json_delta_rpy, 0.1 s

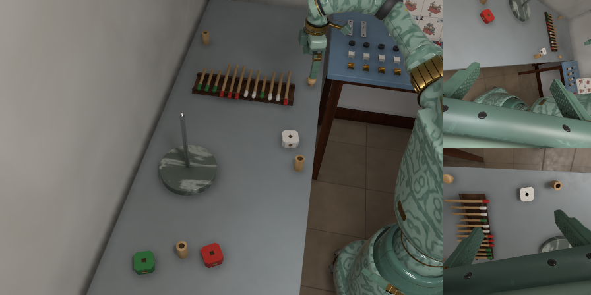R 372 -432 342, 0 0 -100, 0 100 0, 110. L 430 330 378, 26 -76 -59, -54 -62 57, 110. Base. Camera 696 627 1232, -3 -63 -77, -100 5 -1

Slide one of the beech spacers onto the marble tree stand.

{"left": {"position": {"x": -6.4, "y": -5.7, "z": -15.0}, "rotation": {"roll": 0.9, "pitch": 4.4, "yaw": 0.3}}}
